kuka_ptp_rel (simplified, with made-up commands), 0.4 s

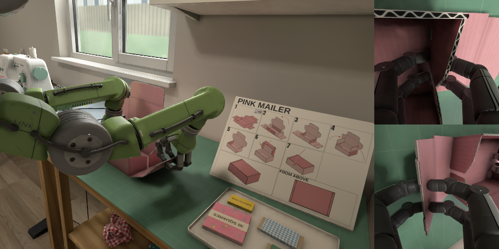R joints 14 -20 68 58 155 144 29, 463 -164 74, -1 51 -86, -1 86 51, 0, tips 18 -20 130, 18 -5 127, -18 -5 127, -18 -20 129. L joints -18 -24 69 55 30 -125 -30, 459 134 14, 6 23 -97, -2 97 23, 0, tips 18 -1 138, 18 -15 139, -18 -16 141, -18 0 135. Torso joints 641. Base. Camera 8 -584 417, 75 57 -33, 63 -77 9

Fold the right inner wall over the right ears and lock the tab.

R: PTP_REL {A1 -3.53, A2 -1.58, A3 2.81, A4 1.36, A5 -4.67, A6 1.24, A7 1.84}
R: SET_index({index_x 0.0, index_y -1.3, index_z -0.6})
R: SET_ring({ring_x 0.0, ring_y 0.9, ring_z -0.7})
